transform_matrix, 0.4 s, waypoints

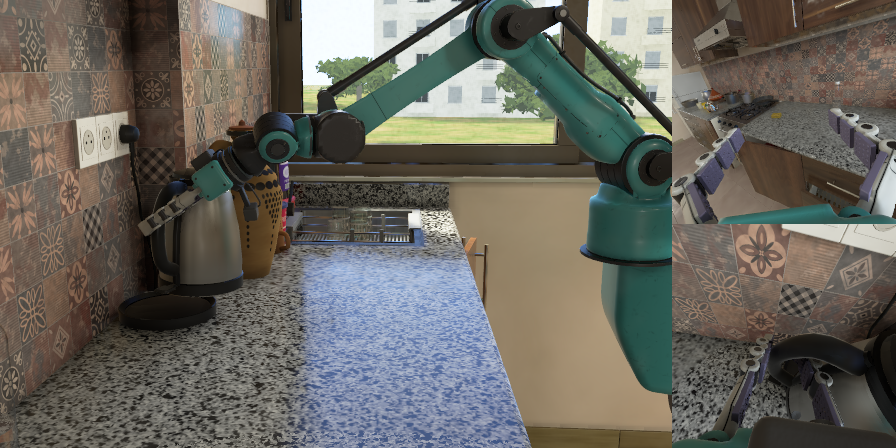R 269 -996 209, 3 -83 -56, -100 -3 -1, 32. L 515 -78 411, 64 -77 -7, -77 -64 5, 116. Camera 1395 -478 465, -96 -18 -21, -18 98 -1
right matrix: 0.012 -1.000 0.026 0.269 -0.563 -0.028 -0.826 -0.996 0.826 -0.005 -0.563 0.209; gripper: 0.032
left matrix: 0.086 -0.767 0.636 0.515 -0.023 -0.640 -0.768 -0.078 0.996 0.052 -0.073 0.411; gripper: 0.116

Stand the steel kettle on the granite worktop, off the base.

right matrix: 0.044 -0.999 0.003 0.274 -0.574 -0.027 -0.818 -0.814 0.817 0.034 -0.575 0.210; gripper: 0.000
left matrix: 0.086 -0.767 0.635 0.515 -0.021 -0.639 -0.769 -0.076 0.996 0.053 -0.071 0.411
